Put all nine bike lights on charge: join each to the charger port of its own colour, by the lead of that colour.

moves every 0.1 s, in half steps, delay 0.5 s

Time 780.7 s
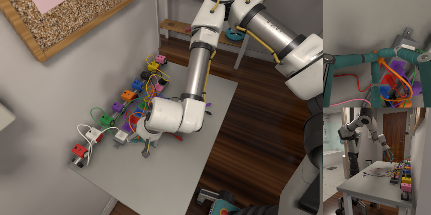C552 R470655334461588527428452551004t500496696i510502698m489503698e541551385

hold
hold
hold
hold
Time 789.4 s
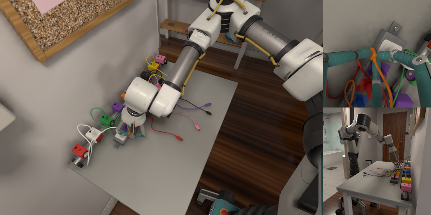C552 R459659342468594512418466547004t500483699i503501699m495502699e547562392

Rt500513496i482491492m518491492
Rt500514496i481490491m519491491
Rt500515495i480489490m520490490
R504496497t500516495i478488489m522489490
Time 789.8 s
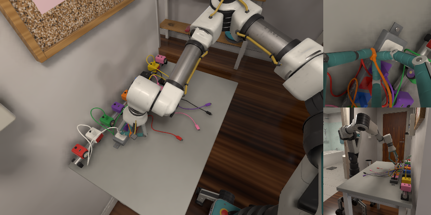C552 R461657341468594512418466547004t500484698i503501699m495501699e548561392

R511488494t500517494i477487488m523488489
R521474493t500518494i476486487m524487488e515480504
R534456495500500498500t500519493i474486486m525487487
R543442502499500496500i473485485m527486486
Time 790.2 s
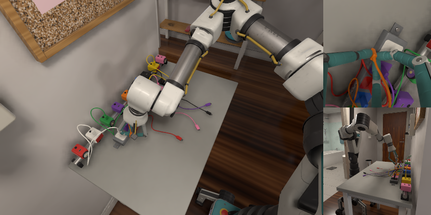C552 R461657341468594512418466547003t500485698i503501699m495501699e548561392

R547430517499500494500t500521492i472484484m528485485
R550424535i471483483m529485484
R548424550499500494500t500522491i470483482m530484483
R541426561499500494500t500523490i469482481m531483482e576470521
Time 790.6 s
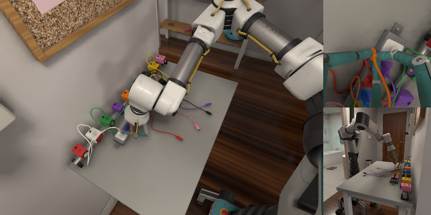C552 R463654341468594512418466547002t500485698i503501699m495501699e549560392

R533432572501500492500t500524490i468481480m533483481e571472518
R524438581501500492500t500525490i467481480m534482480e565480515
R513446589501500492500t500526490i465480479m535481480e557490514
R503456592t500527489i464479477m536480478e546498511
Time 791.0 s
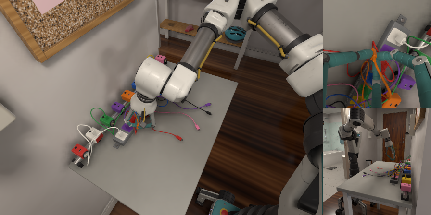C552 R471643345470595511418468547002t500486698i502501699m495501699e557553395

R490466594499500494500i463478476m537480477
R478476596501500494500t500528488i462478476m538479476
R463488594501500494500
R454500590501500494500
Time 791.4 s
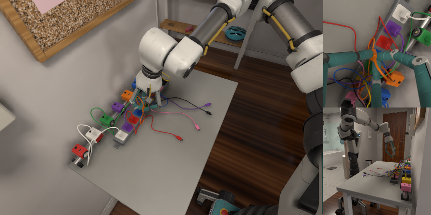C552 R476632357474596511416472547001t500486697i502501698m495502699e570549399

R443514583501500494500e458510492
R438528574
R438540560501500496500
R444550547
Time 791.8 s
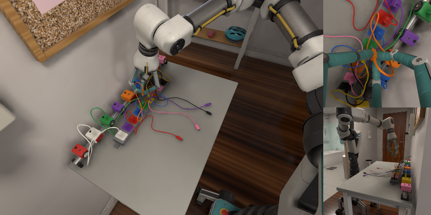C552 R474627374477597510415475547001t500486697i502501698m495501698e576548400

R454548531
R469542521
R483526509
hold
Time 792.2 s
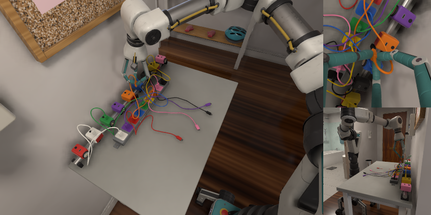C552 R464631390482598510414479547001t500486697i502501698m495501698e567551399

R500500498500500502500
hold
hold
hold
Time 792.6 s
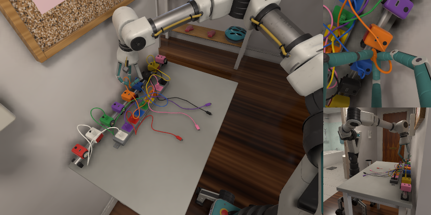C552 R457638394482598510414480547001t500486697i502501698m495501698e561554397

hold
hold
hold
R502494498
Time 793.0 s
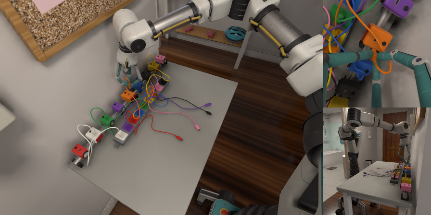C552 R457639395482598510414479547001t500486697i502501698m495501698e561556397

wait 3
R499498496
R497500492502500500500
R494504489504500499500
R491510483508500499500e483498492
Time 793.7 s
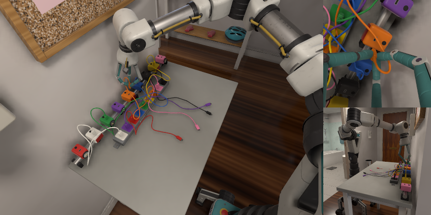C552 R457639395482598510414479547001t500486697i502501698m495501698e561555398

R489516479510500499500e478496489
R489518477510500501500
R491520481512498500500
R496518484510498499500
R499514490508500499500
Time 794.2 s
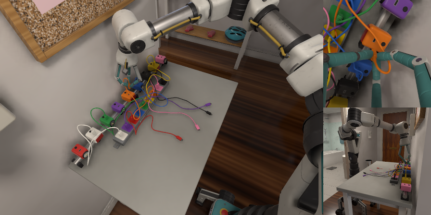C552 R456640394482598511414479547001t500486697i502501698m495501698e560555397

R499508496
R500506500
R500504500
R500504500
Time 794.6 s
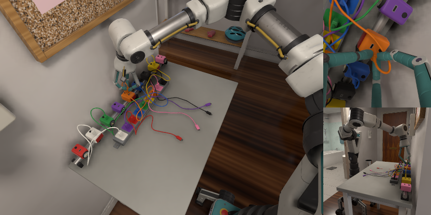C552 R454644391482597518414476544001t500486697i502501698m495501698e556555395

R500504500
R500506498
hold
hold
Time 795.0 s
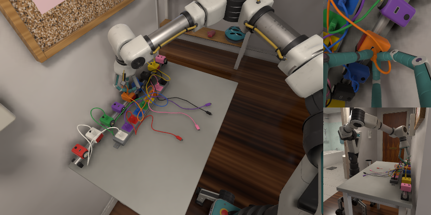C552 R454645391482596520414475544001t500487697i502501698m495501698e555555395

hold
R502500498
R501498496
hold
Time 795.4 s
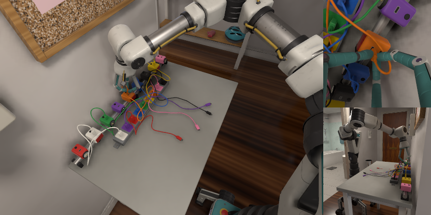C552 R454645391482596520414475544001t500487697i502502698m495502699e555556395

R501498494
hold
R501500494
R501500496
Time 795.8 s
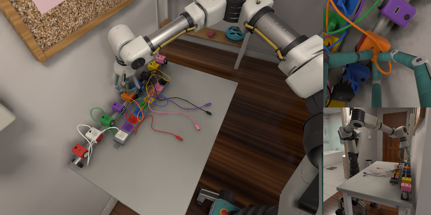C552 R454645391482596520414475544001t500487697i502502698m495502699e555556395

R502502498
hold
hold
R500502500t500536483i454472466m547474467
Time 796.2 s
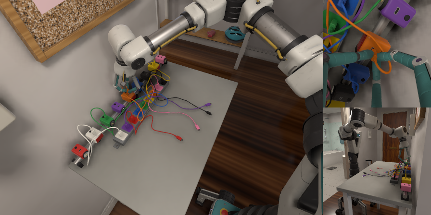C552 R454645391482596520414475544001t500487697i502502698m495502699e555556395

R500504500t500538481i452471463m549473464
R502508500m550473464
R504512497500500498500i452471463
R504514497
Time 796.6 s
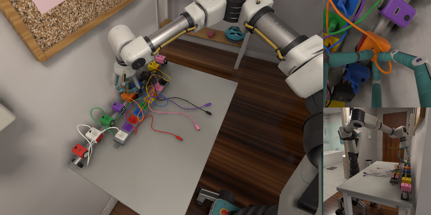C552 R454645391482596520414475544001t500487697i502502698m495502698e555556395

R504518497
R505520495498500498500m550471463
R506524497
R506524497497500496500
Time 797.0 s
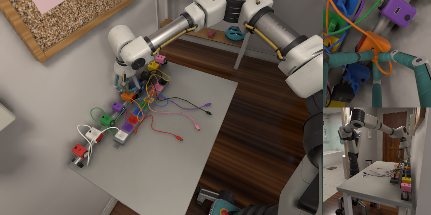C552 R454646391482596520414475544000t500489696i501502698m495502698e555556395

R506526497t500534484
R506526497
R506528497
hold
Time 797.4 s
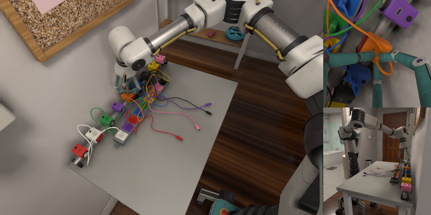C552 R454647391483597519414476544000t500490695i501504698m495504699e555557395

hold
hold
R506518497
R506514497t500533485m549470464
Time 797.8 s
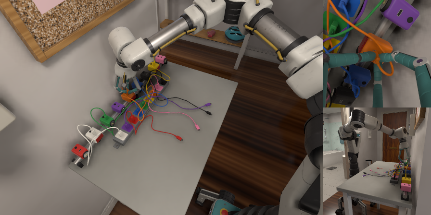C552 R455648391483597519414476544000t500491694i501505698m495504699e555557395

R502504498t500524491i465476476m537477476
R498494500t500506500i491491493m512491493
R496492501t500494504i511502500m493502500
R498492500500500498500t500493505i513504501m490504501
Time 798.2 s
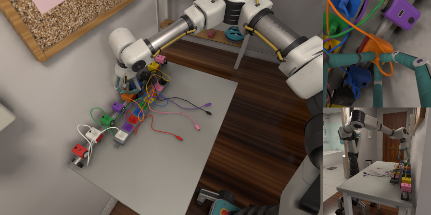C552 R455648391483597519413476544000t500491694i501505698m495504699e555558395

Rt500494504
R500492498i506503501
R501486496t500500499i504502501
R501478496t500501499e502488498
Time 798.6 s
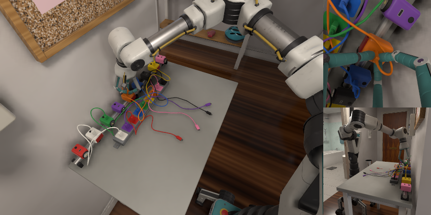C552 R455648391484597518413477544003t500489696i503505698m495505698e555557395

R503466495
R507454493t500498500i503502500m498501500
R521442491i501501500
R534432487
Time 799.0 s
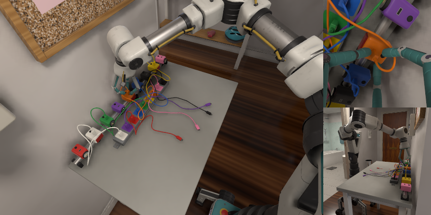C552 R454647391485597518413478544022t500482701i514508699m486508700e554557395

R562432483500498498500e553470515
R584436480497494494500e567470518
R600448479492488487500e572478520
R602460479489482479500e563486517
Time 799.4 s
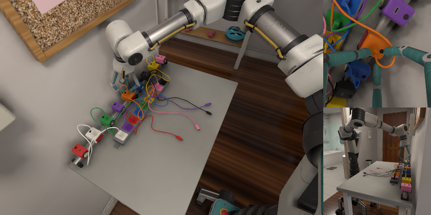C552 R455641391485597518413478544025t500481700i518510700m484509700e555554394

R598472480486478474500e550492513
R596480480486474472500e540496510
R594484482485474470500e536498509
R594488482487474469500
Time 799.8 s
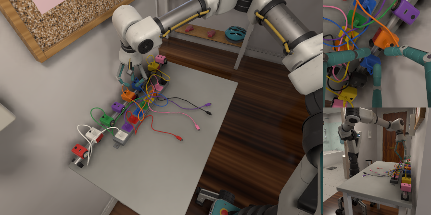C552 R466631388486597518412479543026t500481700i517510700m484509700e563549397

R594494482489474467500
R594498482491474467500
R594502482491474467500
R592504482493474469500e519506505
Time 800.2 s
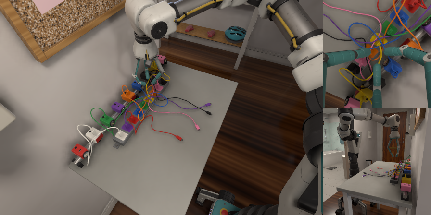C552 R483626385498600509405495532026t500481700i517510700m484509700e574547399

R592510482495474468500e517502504
R594514482495474466500
R594518480497474466500
R592522482497474466500
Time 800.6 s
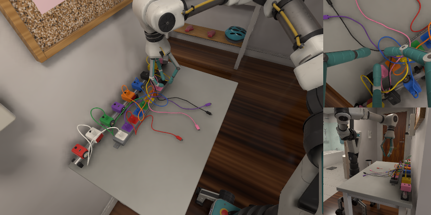C552 R501625382515599504402514516026t500481700i517510700m484509700e579547401

R592528482499474468500
R591532485501474467500e505514505
R589538485503474467500
R585544486503474467500
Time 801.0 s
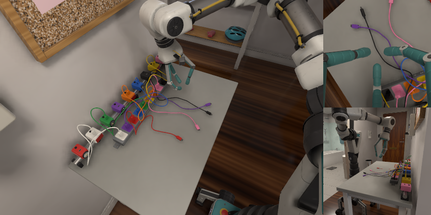C552 R520627380535594505406535498026t500481700i517510700m484509700e582548402

R579554488506474469500
R574562491506474469500
R562566495506476473500
R548566499505480477500
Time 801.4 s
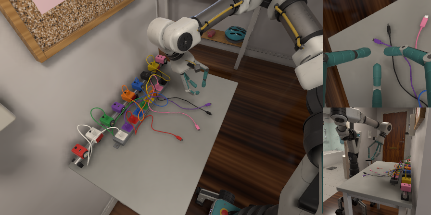C552 R535632378549587511414550486026t500481700i517510700m484509700e583549402

R533560501504486483500e472530502
R521552503504490489500
R510532501
hold
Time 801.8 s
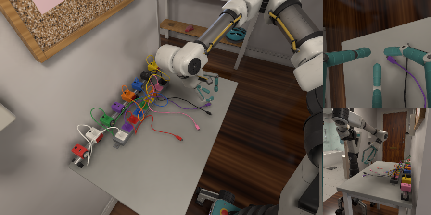C552 R549641378561576522428565476026t500481700i517510700m484509700e581553403

R502502498500500500500
hold
hold
hold
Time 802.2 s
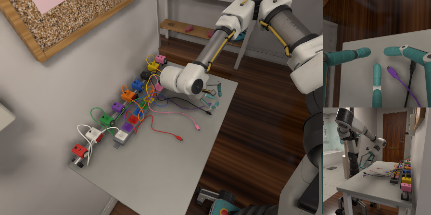C552 R555651379566569530438573472026t500481700i517510700m484509700e575559403

hold
R494502503t500503499i497498499m503498499
R487510508t500507498i491495497m508495497
R480520517500502500500t500501499i498499499m502499499
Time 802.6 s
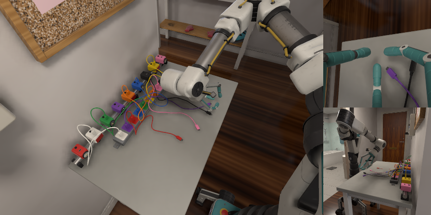C552 R555652379567568530438573472026t500481700i517510700m484509700e574560403

R475528522t500504499i495497499m505497499
R475536522500504500500t500498502i503502502m496502502
R479544519
R486544512500504502500t500497501
R493542505m499501500
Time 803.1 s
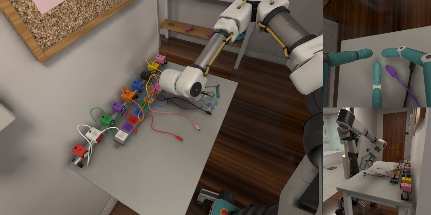C552 R554653380567568530438573472014t500486698i512507698m489506698e574560403

R496532501
R500522498t500503500i497498500m503499500
R500510498t500505500i495497500m504498500
R502506498t500505500i496498500m504498500
